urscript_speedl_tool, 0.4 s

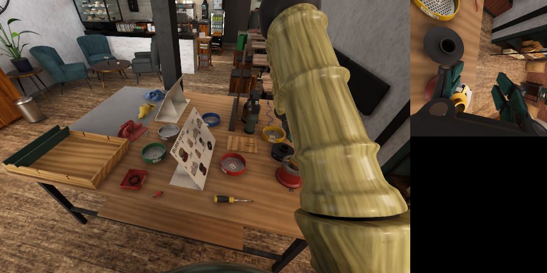R 501 584 699, 62 77 13, 76 -55 -34, 70. Base. Head -16 40. Camera 818, 0 64 77, 100 0 0

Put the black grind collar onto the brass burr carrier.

speedl(in_tool([0.095, -0.050, 0.054, 0.37, -0.36, -0.21]), a=5)
rq_move(95)
set_base([0.000, 0.000, 0.000])
set_head([0.00, 0.00])
